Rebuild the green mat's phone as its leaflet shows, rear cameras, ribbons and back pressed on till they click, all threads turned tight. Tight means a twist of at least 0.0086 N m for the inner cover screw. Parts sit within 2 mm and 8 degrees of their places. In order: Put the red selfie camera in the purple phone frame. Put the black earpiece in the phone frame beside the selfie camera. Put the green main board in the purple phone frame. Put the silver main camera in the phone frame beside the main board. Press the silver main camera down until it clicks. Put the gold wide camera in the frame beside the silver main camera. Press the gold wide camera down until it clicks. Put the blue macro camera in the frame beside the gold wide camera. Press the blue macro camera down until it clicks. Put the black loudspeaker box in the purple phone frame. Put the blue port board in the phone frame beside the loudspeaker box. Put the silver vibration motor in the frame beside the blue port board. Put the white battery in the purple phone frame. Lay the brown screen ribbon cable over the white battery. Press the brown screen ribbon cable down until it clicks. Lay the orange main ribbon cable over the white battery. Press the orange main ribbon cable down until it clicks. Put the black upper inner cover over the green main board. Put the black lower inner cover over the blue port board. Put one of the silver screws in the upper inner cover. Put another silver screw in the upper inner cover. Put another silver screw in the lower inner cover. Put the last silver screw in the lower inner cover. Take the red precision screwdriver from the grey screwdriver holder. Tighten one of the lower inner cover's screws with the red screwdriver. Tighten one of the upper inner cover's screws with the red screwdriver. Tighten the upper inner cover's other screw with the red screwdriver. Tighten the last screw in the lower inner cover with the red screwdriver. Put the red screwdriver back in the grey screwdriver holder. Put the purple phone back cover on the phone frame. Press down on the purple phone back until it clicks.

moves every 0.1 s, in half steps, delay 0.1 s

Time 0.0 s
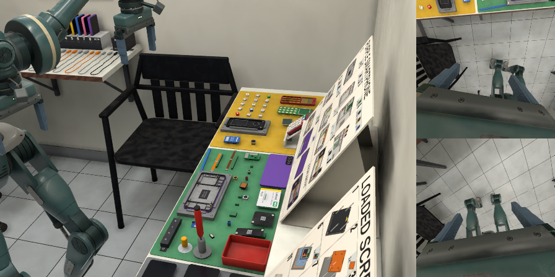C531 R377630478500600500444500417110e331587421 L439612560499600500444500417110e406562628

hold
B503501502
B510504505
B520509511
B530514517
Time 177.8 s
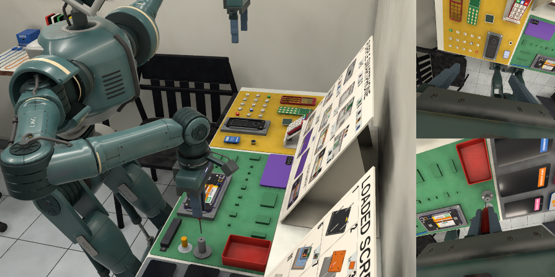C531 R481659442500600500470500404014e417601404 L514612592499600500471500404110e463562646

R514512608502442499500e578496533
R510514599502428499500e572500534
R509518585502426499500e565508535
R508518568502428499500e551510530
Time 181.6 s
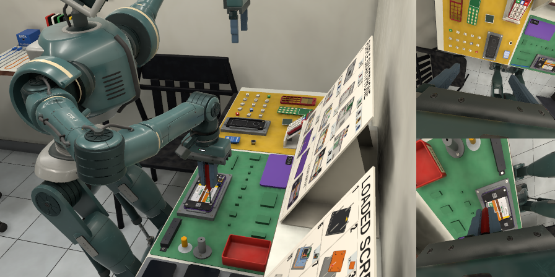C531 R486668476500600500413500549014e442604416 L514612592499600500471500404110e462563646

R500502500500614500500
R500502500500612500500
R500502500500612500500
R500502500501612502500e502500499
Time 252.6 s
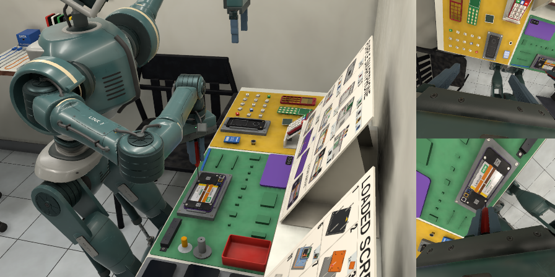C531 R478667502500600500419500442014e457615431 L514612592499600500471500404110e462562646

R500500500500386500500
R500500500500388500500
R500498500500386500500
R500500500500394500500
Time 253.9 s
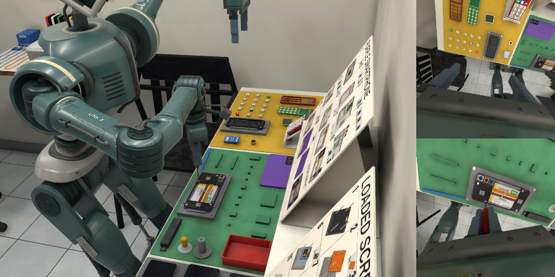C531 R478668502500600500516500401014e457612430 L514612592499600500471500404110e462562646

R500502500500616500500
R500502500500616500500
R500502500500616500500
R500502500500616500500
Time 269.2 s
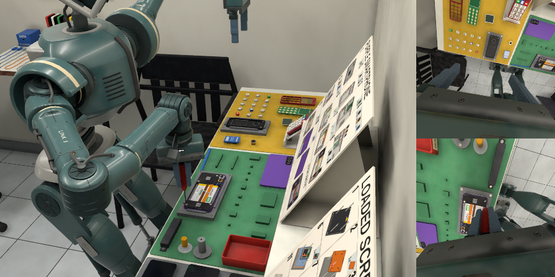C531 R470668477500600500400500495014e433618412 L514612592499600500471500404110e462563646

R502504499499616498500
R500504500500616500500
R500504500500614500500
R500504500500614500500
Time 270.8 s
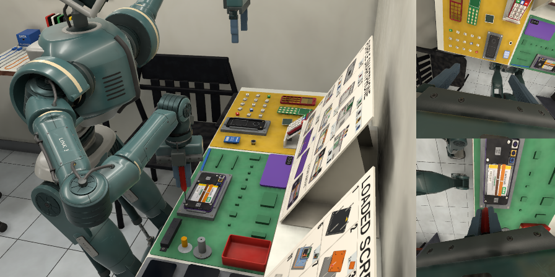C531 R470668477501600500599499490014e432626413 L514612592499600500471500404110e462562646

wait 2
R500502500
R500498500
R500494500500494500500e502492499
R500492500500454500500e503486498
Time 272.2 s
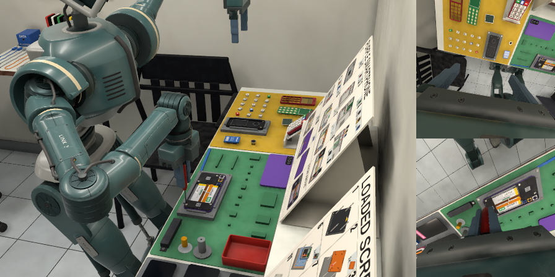C531 R470667477500600500542500591014e433622413 L514612592499600500471500404110e462562646

R500500500500386500500
R500498500500386500500e500488496
R500500500500386500500
R500500500500386500500
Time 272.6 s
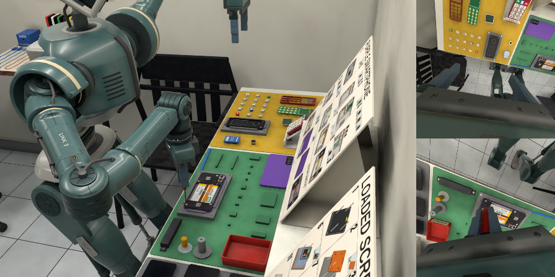C531 R470667477500600500460500592014e433620412 L514612592499600500471500404110e462562646

R500500500502386499500
R500500500502386499500
R500500500499386498500e501488497
R500500500499386498500
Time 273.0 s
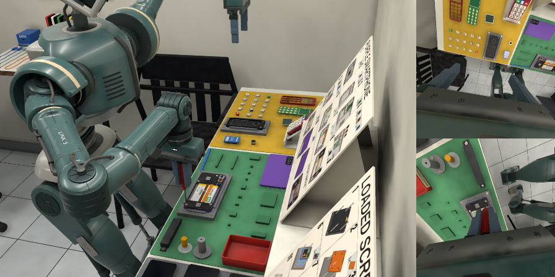C531 R470667477500600501405500532014e433619412 L514612592499600500471500404110e462562646

R500498500500386500500
R500500500500386500500
R500500500500388500500
R500500500500386500500
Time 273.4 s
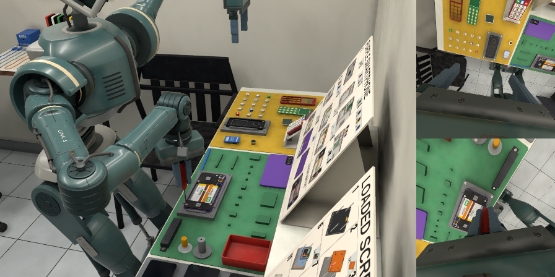C531 R470667477500600501413501451014e433617412 L514612592499600500471500404110e462562646

R502500499499386498500
R502500499499386498500e502488499
R500500500500394500500
R498506501500434500500
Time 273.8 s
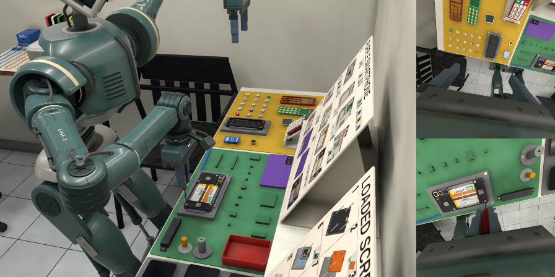C531 R470667477501600500478501402014e433616412 L514612592499600500471500404110e462562646

R500510500500482500500
R500508500500542500500
R500504500498588501500
R500504500498610501500
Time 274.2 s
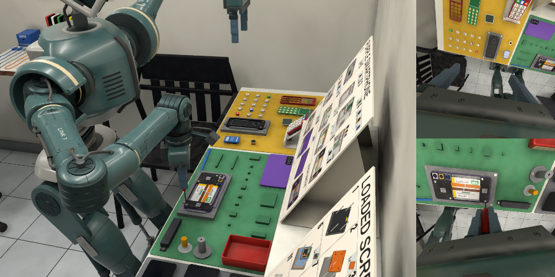C531 R470668477500600501495501400014e433616412 L514612592499600500471500404110e462562646

R500504500500616500500
R499504498500616500500e496504498
R501504497500616500500
R501504497500616500500
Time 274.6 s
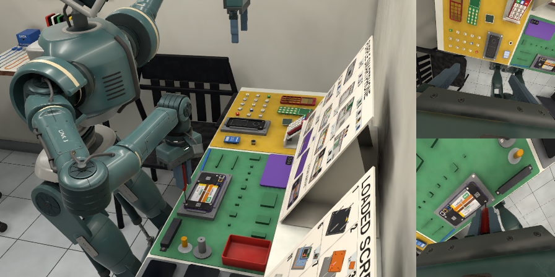C531 R470668477500600500424500435014e434617412 L514612592499600500471500404110e462562646

R499504498500616500500
R500504500500616500500
R500504500500618500500
R500504500500616500500
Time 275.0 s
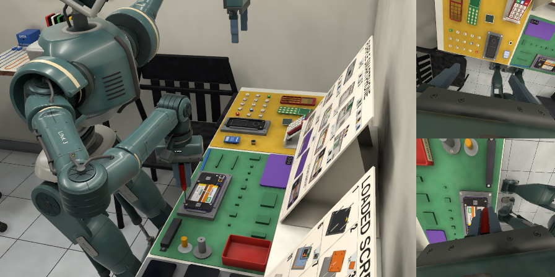C531 R470668477501600501401500513014e433619412 L514612592499600500471500404110e462562646

R499504498500616500500e498504501
R501504497501616502500
R502504499501616502500
R500504500498616501500
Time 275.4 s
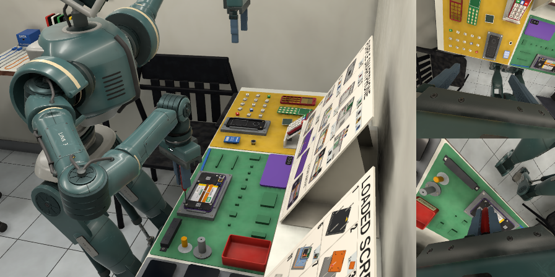C531 R470668477501600501443500582014e433620412 L514612592499600500471500404110e462562646

R500504500498616501500
R499504498500616500500
R499504498500616500500
R500504500500618500500e497508499
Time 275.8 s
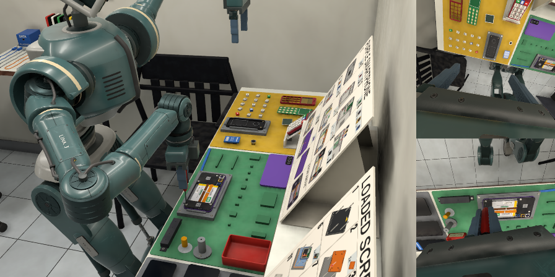C531 R470668477500600500523500597014e433623413 L514612592499600500471500404110e462562646

R500504500501616502500
R500504500501616502500
R500504500501616502500
R500504500500616500500
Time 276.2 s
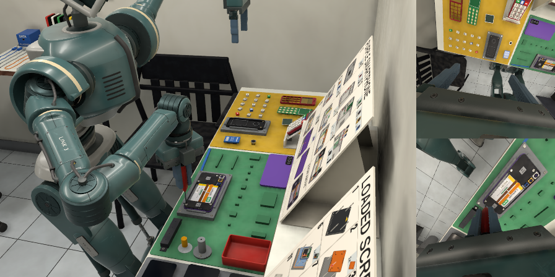C531 R470668477500600501588499548014e432625413 L514612592499600500471500404110e462562646

R500502500498608501500
R500498500500568500500e501502502
R500494500501520502500
R500492500500460500500
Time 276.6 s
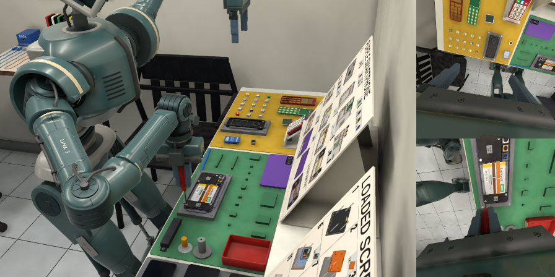C531 R470668477501600500598499480014e432627414 L514612592499600500471500404110e462562646

R502496499500412500500
R500500500500390500500
R500500500499386498500
R500500500499386498500
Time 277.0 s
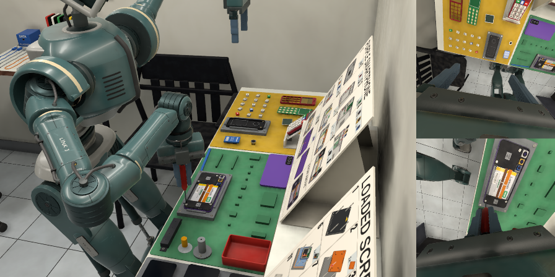C531 R470667477500600500595500530014e433625413 L514612592499600500471500404110e462562646

R500500500500386500500
R500500500500386500500e499486494
R500500500502386499500
R500500500500388500500
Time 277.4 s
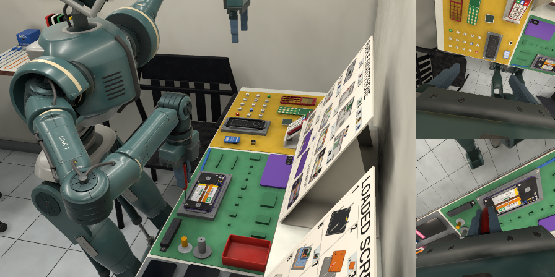C531 R470667477500600500541500591014e433623413 L514612592499600500471500404110e462562646

R500500500500386500500
R500500500499386498500
R500500500501388497500
R500498500500386500500
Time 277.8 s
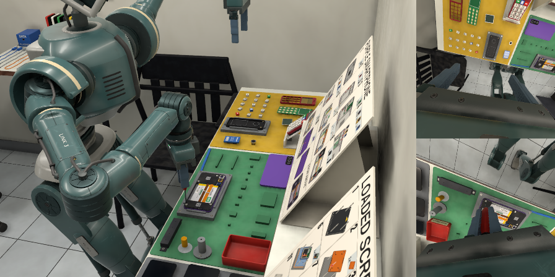C531 R470667477500600500460500592014e433621413 L514612592499600500471500404110e462562646

R500498500500386500500
R500500500500386500500e500488496
R499502498500386500500
R500500500500388500500
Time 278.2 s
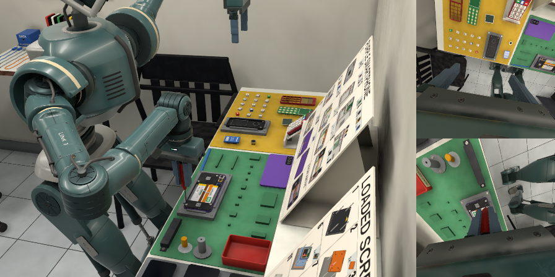C531 R470667477500600500405500531014e433620412 L514612592499600500471500404110e462562646

R500500500500386500500
R500500500499386498500
R500500500499386498500
R500498500500386500500
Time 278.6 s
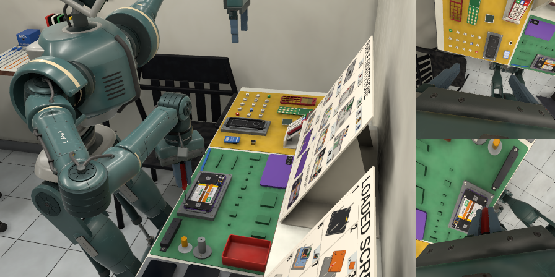C531 R470667477500600500413500451014e433618412 L514612592499600500471500404110e462562646

R500498500500384500500e502486499
R500500500500386500500
R500502500500394500500
R500506500500432500500
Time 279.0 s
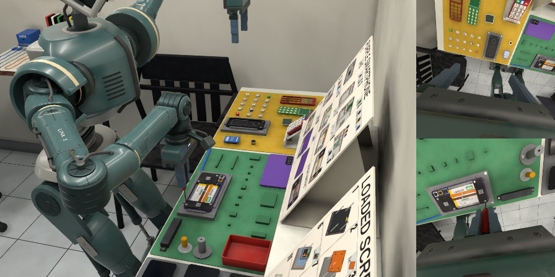C531 R470667477500600500478501402014e433616412 L514612592499600500471500404110e462562646

R500510500
R500508500
hold
hold
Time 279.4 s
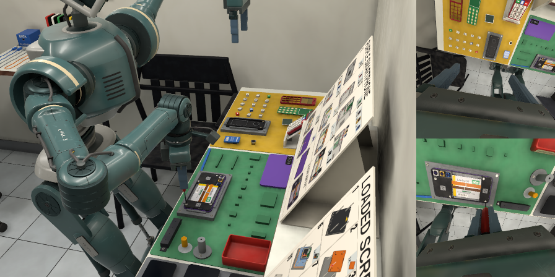C531 R470668477500600501508501400014e433616412 L514612592499600500471500404110e462562646

R500502500500546500500
R500502500500592500500
R500502500500612500500
R500502500500616500500
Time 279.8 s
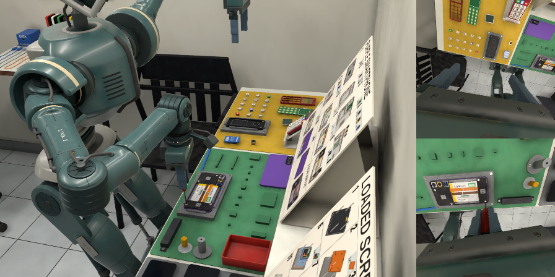C531 R470668477500600501476501403014e433617412 L514612592499600500471500404110e462562646

R500502500500616500500e501502502
R502502499500616500500
R502502499500614500500
R500502500500616500500
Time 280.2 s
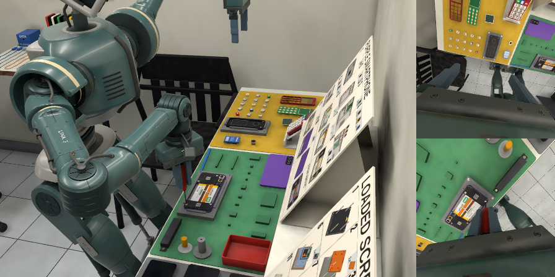C531 R470668477500600500412501453014e433618412 L514612592499600500471500404110e462562646

R500502500500616500500
R499502498500616500500
R499502498500616500500
R500502500500614500500
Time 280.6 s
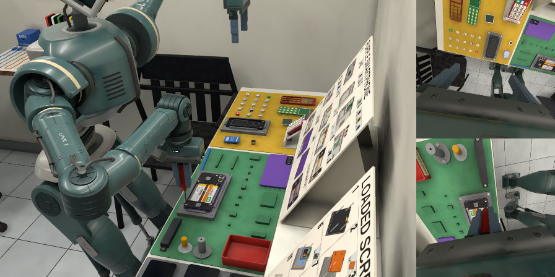C531 R470668477501600500406500534014e433621412 L514612592499600500471500404110e462562646

R502502499501614502500e502502503
R502502499501614502500
R500502500500616500500
R500502500498614501500
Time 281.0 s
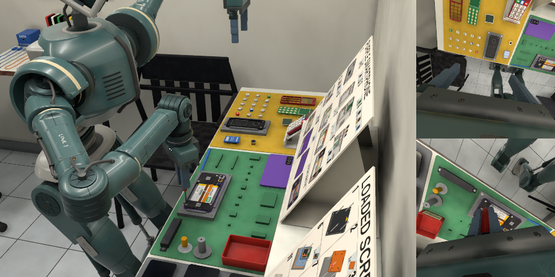C531 R470668477500600501462499593014e433622412 L514612592499600500471500404110e462562646

R500502500500614500500
R499502498500614500500
R500502500500614500500
R500502500501612502500
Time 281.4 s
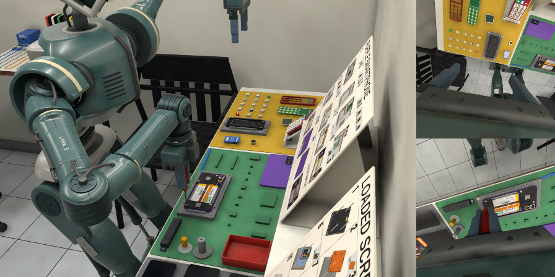C531 R470668477501600500544499590014e432624413 L514612592499600500471500404110e462562646

R500502500501612502500
R500502500500614500500e498508501
R500502500498614501500
R500502500501606502500
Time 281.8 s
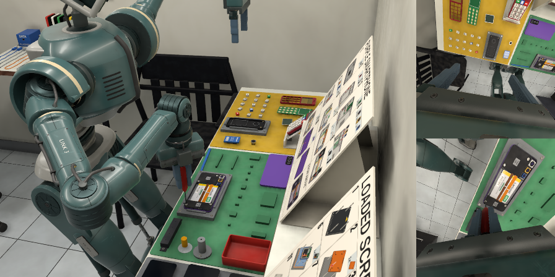C531 R470668477501600500596499528014e432627414 L514612592499600500471500404110e462562646

R500496500501568502500
R500492500500518500500
R500492500500458500500
R500496500500412500500
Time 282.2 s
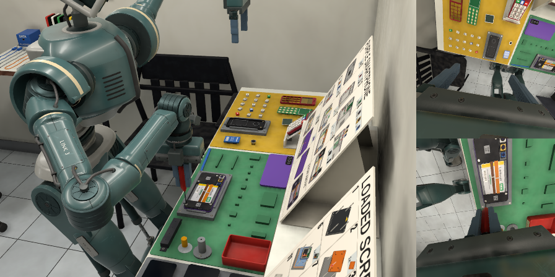C531 R470668477500600500598500479014e432628414 L514612592499600500471500404110e462562646

R500500500499390498500
R500500500499388498500
R500500500500388500500e501484495
R502500499500386500500
